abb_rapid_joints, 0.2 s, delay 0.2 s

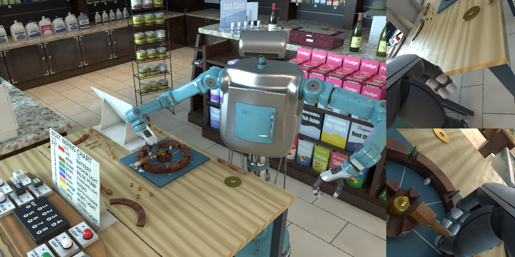R joints -3 58 15 92 95 -86 -77, 356 -453 69, 3 -1 -100, 32 95 0, 12, tips 17 34 124, 21 61 125, 5 61 125. L joints 52 81 -59 98 117 -63 -70, 400 380 117, 1 0 -100, -27 96 -1, 49, tips 16 -15 124, 22 -78 125, 4 -79 125. Torso joints 363. Base. Camera 1591 383 991, -80 -39 -47, -42 90 -3
T_ROB_R: MoveAbsJ [-3.2,58.5,15.4,92.3,94.5,-86.1,-77.1], vmax, fine, tool0;
T_ROB_R: g_MoveTo 11.6;
T_ROB_R: Set_thumb [16.6,34.1,124.1];
T_ROB_R: Set_index [21.1,60.6,125.2];
T_ROB_R: Set_middle [4.9,60.8,124.6];
T_ROB_L: MoveAbsJ [52.0,80.8,-58.5,98.1,117.3,-62.7,-70.1], vmax, fine, tool0;
T_ROB_L: g_MoveTo 48.6;
T_ROB_L: Set_thumb [15.6,-14.9,124.3];
T_ROB_L: Set_index [21.5,-78.1,125.5];
T_ROB_L: Set_middle [4.4,-78.8,125.2];
Set_torso [362.8];
Set_base [0.0,0.0,0.0];

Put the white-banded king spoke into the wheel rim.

T_ROB_R: MoveAbsJ [-3.1,57.8,14.6,91.5,93.8,-85.4,-78.2], vmax, fine, tool0;
T_ROB_R: g_MoveTo 0.0;
T_ROB_R: Set_thumb [17.7,43.3,121.2];
T_ROB_R: Set_index [21.1,54.2,123.3];
T_ROB_R: Set_middle [4.1,57.9,123.9];
T_ROB_L: g_MoveTo 48.7;
T_ROB_L: Set_thumb [15.7,-14.7,124.3];
T_ROB_L: Set_index [21.6,-78.0,125.5];
T_ROB_L: Set_middle [4.4,-78.9,125.1];
Set_base [-0.1,-0.1,0.0];
